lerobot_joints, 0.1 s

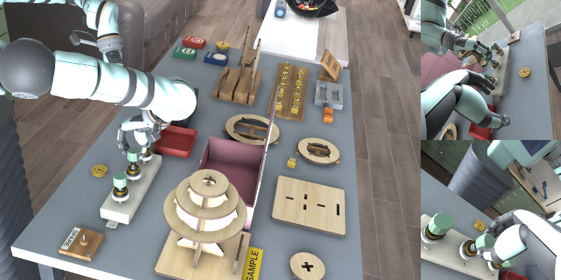R joints 101 28 -116 52 -54 102 22, 503 -88 113, 0 0 -100, -87 50 0, 21, tips 13 21 104, 20 55 105, 5 56 105. L joints 61 60 -54 120 93 -69 30, 432 101 149, 0 0 -100, -51 86 0, 52, tips 13 -7 105, 20 -72 105, 5 -72 105. Torso joints 291. Camera 604 -873 732, 7 81 -58, 99 -2 10
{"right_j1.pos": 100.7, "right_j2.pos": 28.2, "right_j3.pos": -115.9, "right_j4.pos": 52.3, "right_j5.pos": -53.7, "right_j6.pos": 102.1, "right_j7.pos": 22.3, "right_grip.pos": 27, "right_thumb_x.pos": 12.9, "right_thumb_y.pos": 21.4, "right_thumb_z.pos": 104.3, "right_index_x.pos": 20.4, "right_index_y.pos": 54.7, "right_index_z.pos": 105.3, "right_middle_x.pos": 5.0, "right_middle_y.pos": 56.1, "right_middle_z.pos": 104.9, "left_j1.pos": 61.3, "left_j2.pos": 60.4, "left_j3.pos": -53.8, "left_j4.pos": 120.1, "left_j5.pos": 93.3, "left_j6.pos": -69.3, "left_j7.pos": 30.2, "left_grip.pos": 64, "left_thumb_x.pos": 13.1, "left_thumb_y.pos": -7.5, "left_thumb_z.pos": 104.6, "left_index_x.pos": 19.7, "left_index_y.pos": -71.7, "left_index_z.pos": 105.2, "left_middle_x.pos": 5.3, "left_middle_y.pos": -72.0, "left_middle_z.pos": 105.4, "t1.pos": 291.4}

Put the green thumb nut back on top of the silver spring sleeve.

{"right_j1.pos": 100.6, "right_j2.pos": 28.2, "right_j3.pos": -115.9, "right_j4.pos": 52.4, "right_j5.pos": -53.7, "right_j6.pos": 101.9, "right_j7.pos": 22.4, "right_grip.pos": 8, "right_thumb_x.pos": 15.2, "right_thumb_y.pos": 38.4, "right_thumb_z.pos": 99.8, "right_index_x.pos": 19.0, "right_index_y.pos": 46.2, "right_index_z.pos": 102.7, "right_middle_x.pos": 4.9, "right_middle_y.pos": 48.7, "right_middle_z.pos": 102.3, "left_j1.pos": 61.2, "left_j2.pos": 60.4, "left_j3.pos": -53.8, "left_j4.pos": 120.1, "left_j5.pos": 93.2, "left_j6.pos": -69.3, "left_j7.pos": 30.2, "left_grip.pos": 64, "left_thumb_x.pos": 13.1, "left_thumb_y.pos": -7.2, "left_thumb_z.pos": 104.6, "left_index_x.pos": 19.7, "left_index_y.pos": -71.9, "left_index_z.pos": 105.2, "left_middle_x.pos": 5.3, "left_middle_y.pos": -72.2, "left_middle_z.pos": 105.5, "t1.pos": 291.4}
